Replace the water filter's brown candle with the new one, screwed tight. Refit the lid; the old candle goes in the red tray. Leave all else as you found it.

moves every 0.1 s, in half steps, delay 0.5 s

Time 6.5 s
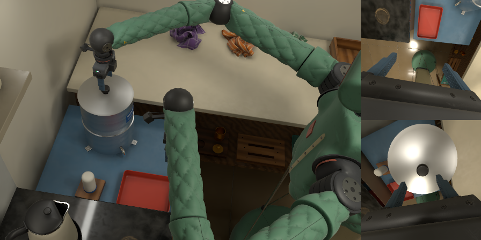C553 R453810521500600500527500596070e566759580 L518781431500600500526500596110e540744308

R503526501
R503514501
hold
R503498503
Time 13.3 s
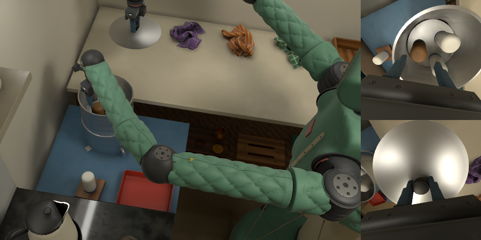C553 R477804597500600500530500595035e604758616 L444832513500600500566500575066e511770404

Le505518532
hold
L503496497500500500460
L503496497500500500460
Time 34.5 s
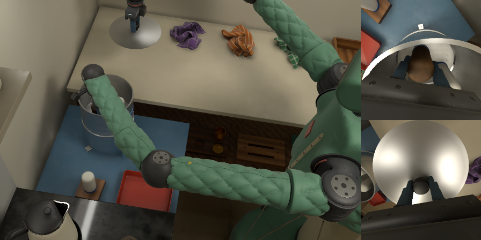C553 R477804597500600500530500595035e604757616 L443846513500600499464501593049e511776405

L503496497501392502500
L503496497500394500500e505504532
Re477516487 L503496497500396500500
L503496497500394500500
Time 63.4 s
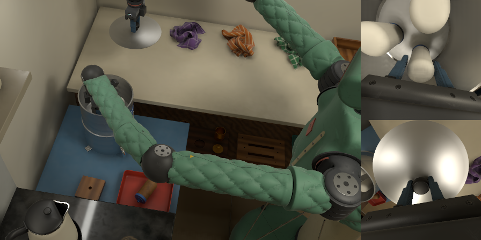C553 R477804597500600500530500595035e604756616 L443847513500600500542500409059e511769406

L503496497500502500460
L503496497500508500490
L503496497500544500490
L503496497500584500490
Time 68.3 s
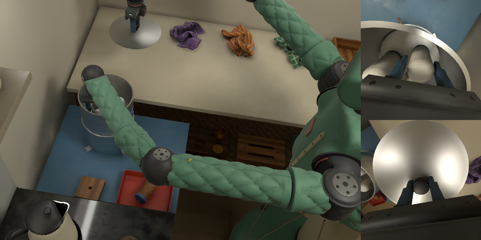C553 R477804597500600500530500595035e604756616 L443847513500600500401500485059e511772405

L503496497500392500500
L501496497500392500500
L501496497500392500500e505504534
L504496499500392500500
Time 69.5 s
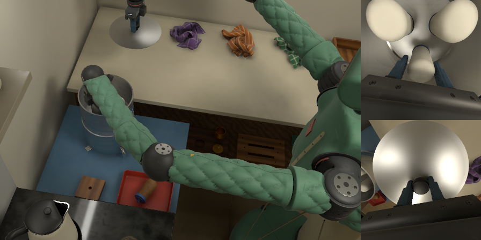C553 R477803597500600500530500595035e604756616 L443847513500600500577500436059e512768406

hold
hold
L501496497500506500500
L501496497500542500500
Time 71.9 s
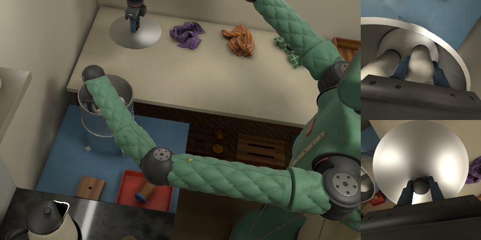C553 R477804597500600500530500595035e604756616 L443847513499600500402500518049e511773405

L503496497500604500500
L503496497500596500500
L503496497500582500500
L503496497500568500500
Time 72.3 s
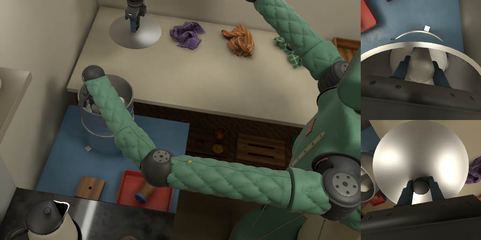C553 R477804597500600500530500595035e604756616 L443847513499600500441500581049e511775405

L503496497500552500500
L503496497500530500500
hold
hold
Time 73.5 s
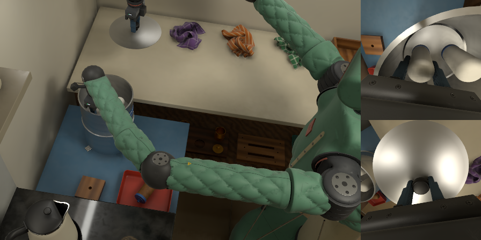C553 R477804597500600500530500595035e604756616 L443847513500600500544500590050e511776405

L501496497500506500512
hold
hold
hold
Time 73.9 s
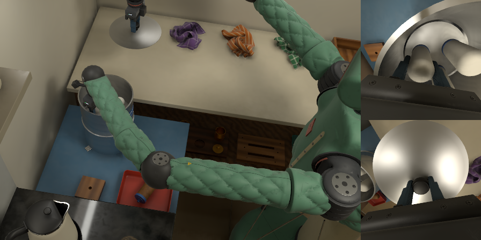C553 R478803597500600500530500595035e604756616 L443847513500600500552500585050e511777405

L503492497
L503476497
Re478506486 L503454497e505486526
Re477516487 L501422497
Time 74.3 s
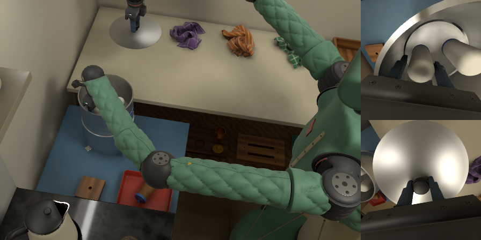C553 R477804597500600500530500595035e604756616 L443847513500600500554500584062e511777405

R502494493 L501396497
R497496478 L504382492
R488496458 L506386487
R478496429 L510406467
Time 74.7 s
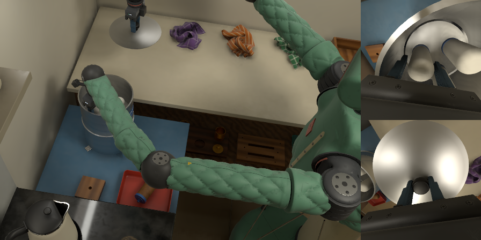C553 R477804597500600500530500595035e604756616 L443845513500600500555500584062e511774404

R469498407500498500500 L517436444
R462500388 L525462411
R461500378500498500500e424500437 L532476388
R460498376 L535482374
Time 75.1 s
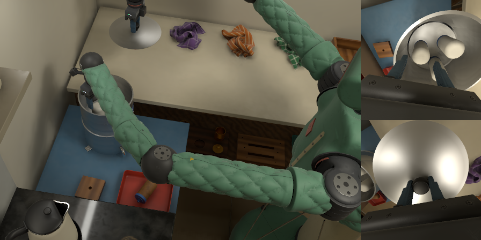C553 R477804595500600500530500595035e602757615 L443824512500600500555500584062e512763403

R460496374501498502500 L539482371e509496389
R462498380500496500500 L540484375
R462500380 L540486375
R461500378 L539486373
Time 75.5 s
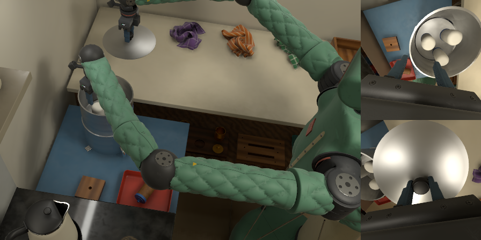C553 R470804576500600500530500596035e592756607 L447813499500600500555500584062e511758384

R463502384501498502500 L538486375
R467508397 L536486380
R474518418 L533486392e531504418
R485534448 L527490419
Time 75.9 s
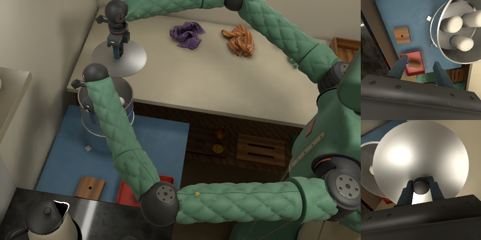C553 R461805551500600500528500596035e579756595 L454810474499600500555500584062e515756357

R494548477 L521492449
R501558497 L512496479
R501556504 L504496494
R503546503
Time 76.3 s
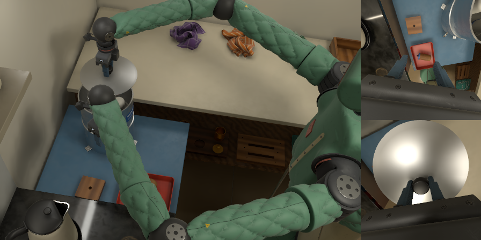C553 R453807528500600500527500596035e568757582 L461808449499600500555500584062e523756334

R504530499e485524482 L502496499
R503520497e485516480
R504516499
R504512501
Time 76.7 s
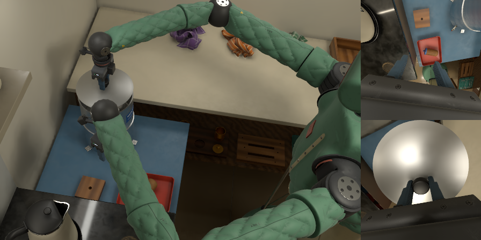C553 R451818523500600500527500596035e566763580 L464807439500600500555500584062e526756328

hold
hold
hold
hold
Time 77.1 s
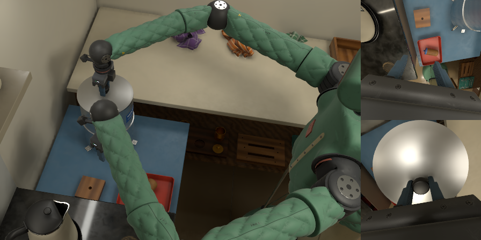C553 R451824523499600499527501596035e566765580 L464807439500600500555500584062e526755327

hold
L503496503
L504496505
L504496505
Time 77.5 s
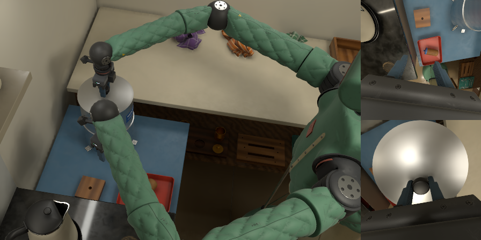C553 R451825523500600501527499596035e566764580 L464807439500600500555500584062e526756327

hold
hold
R504496501500500500500
hold
hold
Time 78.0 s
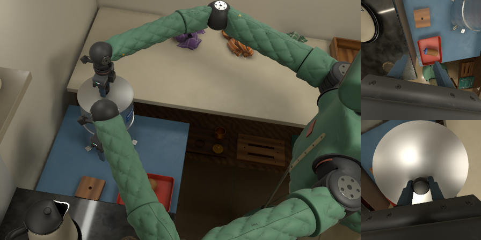C553 R451825523500600501527499596035e565764580 L464807439500600500555500584062e525756328

hold
R504494501
hold
hold
hold
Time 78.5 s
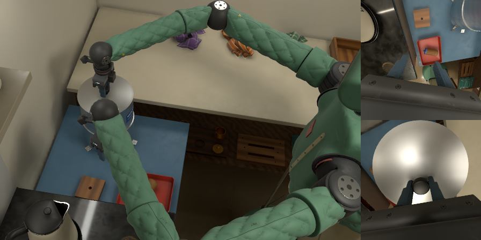C553 R451825523500600501527499596035e566764580 L464807439500600500555500584062e525756328

R504496501500500500535
hold
hold
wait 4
R503488501498500501500
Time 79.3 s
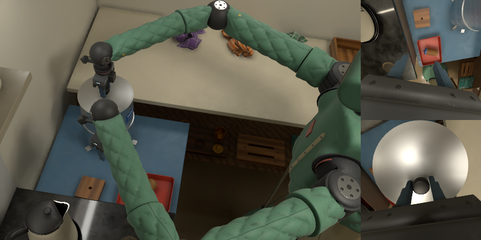C553 R451825523500600502527498596060e566764580 L464807439500600500555500584062e526755328

R502474499496500501500
R503448501
R503426503
R508418516
R513422532
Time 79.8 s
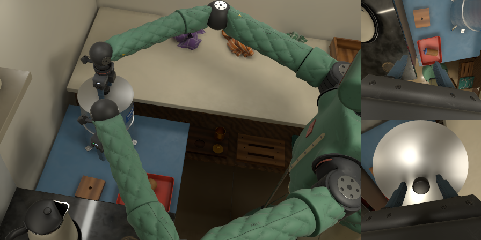C553 R451825523500600501527499596070e566764580 L464807439500600500555500584062e526756328

R522444558
R529458579
R536472600
R538474605 L503496503
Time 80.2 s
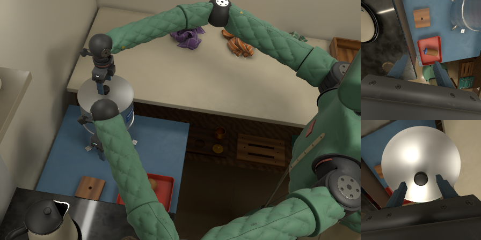C553 R452812524499600500527500596070e567759580 L464807439500600500555500584062e526755328

R538476601e532496538
R535478590
R528482571
R520490548
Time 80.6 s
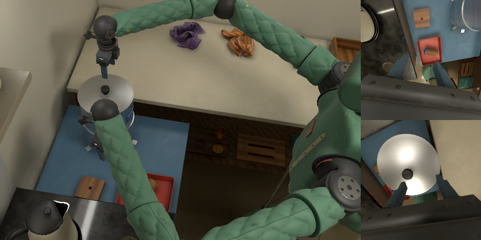C553 R457803539499600500527500596070e574755590 L464807439500600500555500584062e525756328

R512492528
hold
hold
hold
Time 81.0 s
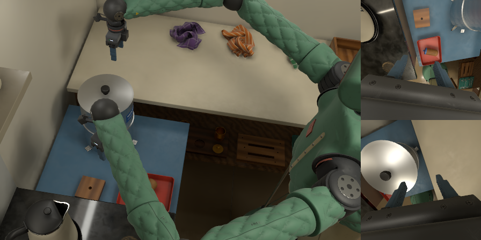C553 R463799557499600500527500596070e584753600 L464807439500600500555500584062e526756328

hold
hold
hold
R503498503
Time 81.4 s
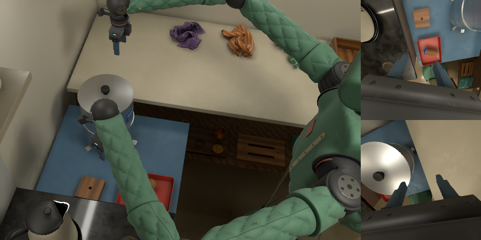C553 R464799561499600500527500596070e586753601 L464807440500600500555500584062e525756328

R504498505
hold
hold
hold
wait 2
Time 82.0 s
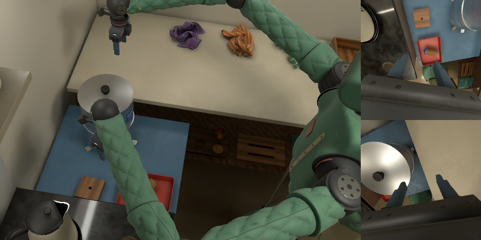C553 R464799561499600500527500596070e586754602 L464807440500600500555500584062e526756328

hold
hold
hold
hold
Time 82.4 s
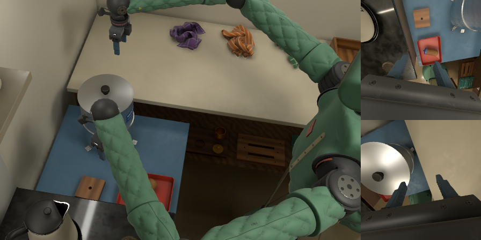C553 R465799561499600500527500596070e586754602 L464807439500600500555500584062e526756328

hold
hold
hold
hold
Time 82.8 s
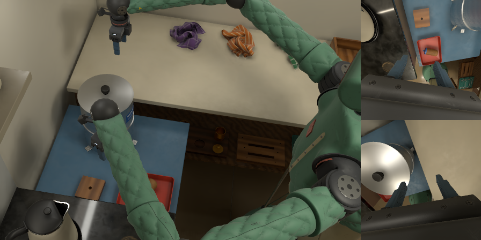C553 R465799561499600500527500596070e586754602 L464807439500600500555500584062e525756328

done
